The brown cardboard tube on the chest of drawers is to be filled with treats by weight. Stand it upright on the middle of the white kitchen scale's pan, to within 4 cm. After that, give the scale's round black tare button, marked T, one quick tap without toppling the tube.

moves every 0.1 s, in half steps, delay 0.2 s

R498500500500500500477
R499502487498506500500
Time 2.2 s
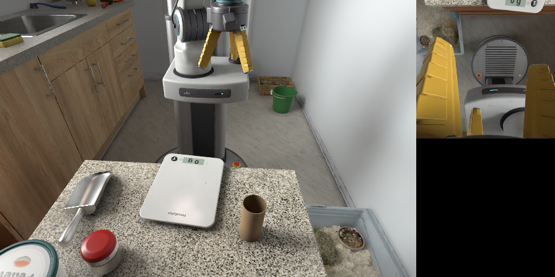C537 R508557404501600496402501481101e485460458

R501506471497516497500
R503510453495526497500
R502512439493532494500
R502512431493536494500
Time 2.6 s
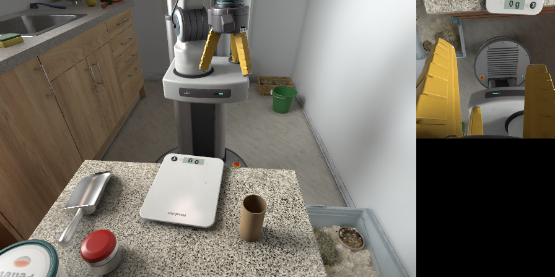C537 R508558401502600495401501489094e486460456

R502512431493536494500
R504514431491536494500
R502514431492536492500
R501514433492534492500
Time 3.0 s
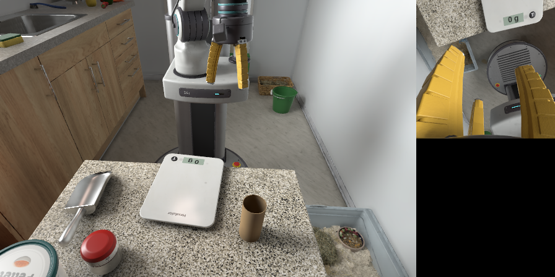C537 R509560386504599489401505515078e489462446

R501514433492534492500
R501514433492536492500
R504516431494536490500
R503516433494534490500
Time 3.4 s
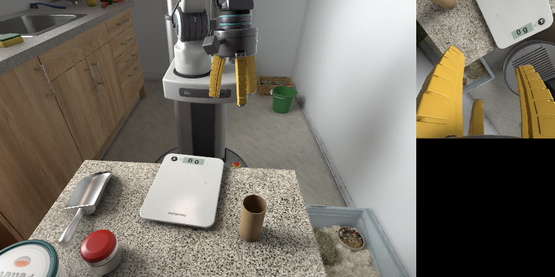C537 R510564372505598482409512540078e491466436

R501518433492534490500
R501518434492534490500
R503518435492534490500
R503520433493534488500
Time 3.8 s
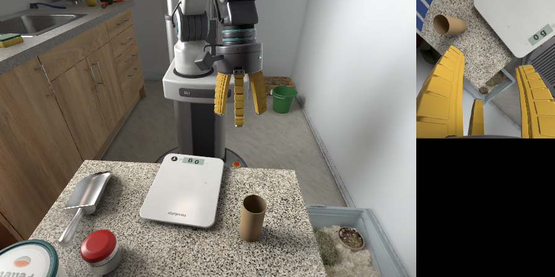C537 R512567357506597476424520561078e493471426

R503522435493534488500
R502524437493534488500
R502526437493534488500
R502530441493534486500
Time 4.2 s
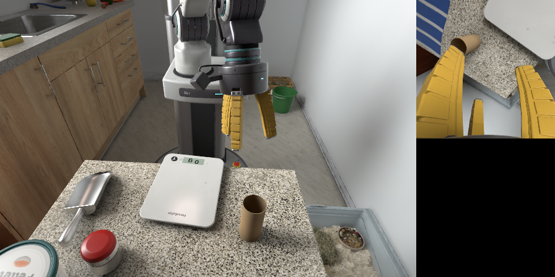C537 R513572343508595470443529577078e494478417

R503532445493534486500
R502532455495530486500
R503528470494526488500
R502520484496518491500
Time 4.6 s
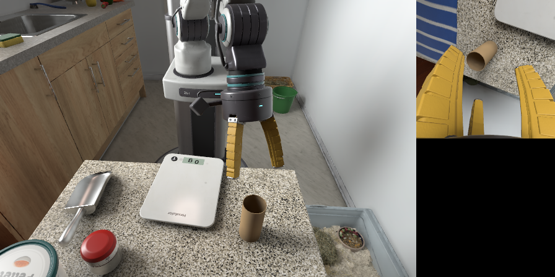C537 R514579331508593464468537587078e495486408

hold
hold
hold
hold
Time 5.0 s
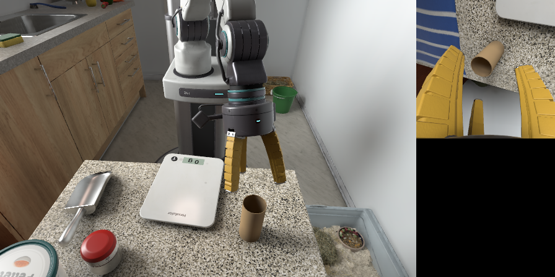C537 R514582327509592462479539590078e496490405

hold
hold
R496498501
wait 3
R499516494
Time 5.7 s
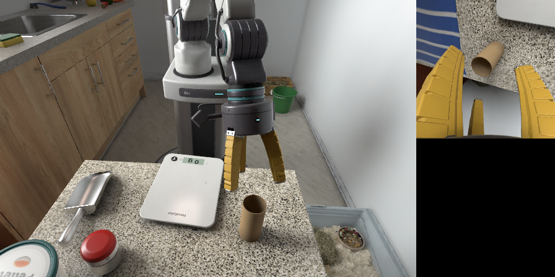C537 R514582328509592461479540589078e496489405

R501532488
R502546482
R503548480
R504544482
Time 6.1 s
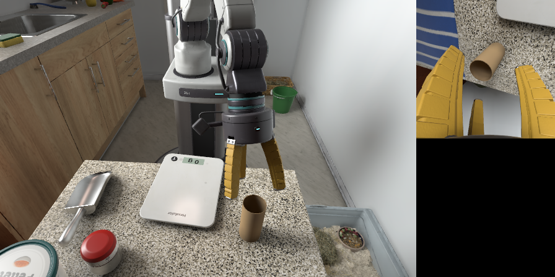C537 R515587326509592462479540589078e496492403

R504534484498500500464
R500524490
R499516494
hold
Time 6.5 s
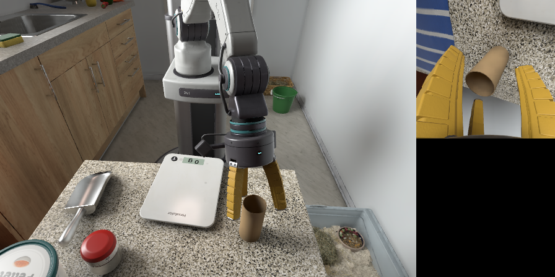C537 R516595322509592461479540589078e497500398

hold
hold
hold
hold
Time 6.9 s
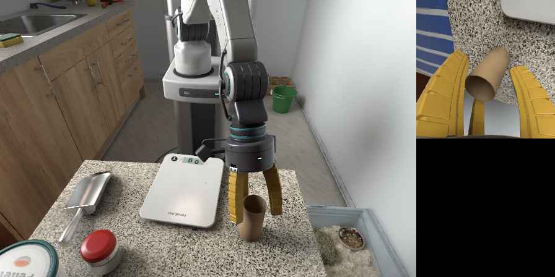C537 R516597321509592461479540589062e498501397

hold
hold
hold
R493480504
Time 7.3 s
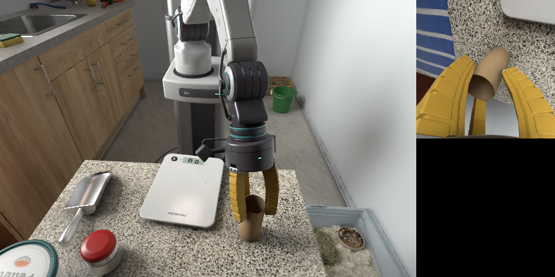C537 R516597321509592461479540589046e498501397

R485460511500502500500
R463450524500506500500
R443456540500510500500
R426466551500512500500
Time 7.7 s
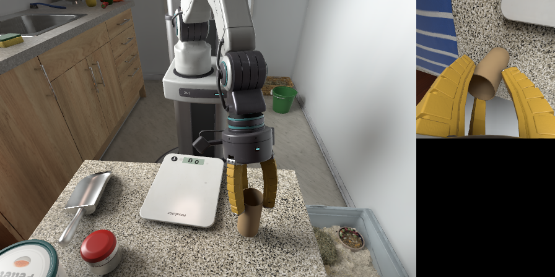C537 R514592323509592461480540589046e497498399

R421480557502514500500
R416490558502516500500
R416496558500516500500
R419500555500516500500
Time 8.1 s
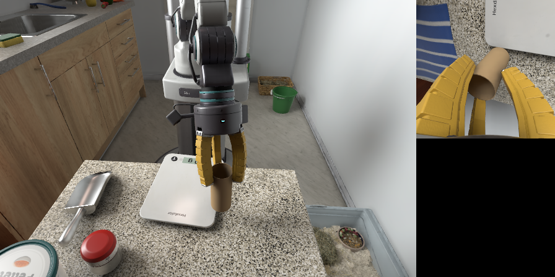C537 R499585334505592460488540591045e490487406

R426506551502514500500
R441510540502512500500
R457512527500508500500
R474510514500506500500
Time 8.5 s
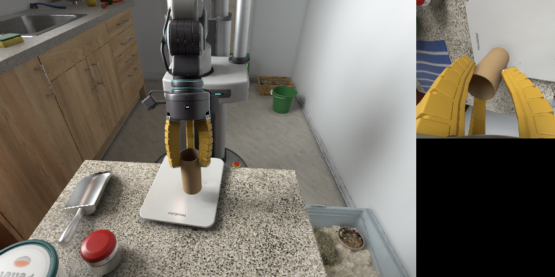C537 R483586345501592460498540592045e483480412

hold
hold
hold
hold
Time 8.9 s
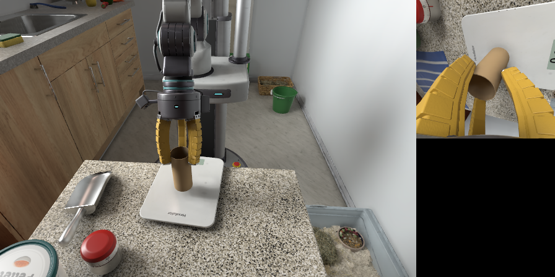C537 R479587348499592460502540592045e480479413

R498514500
R498526500
R498526500
R500516500500500500523
hold
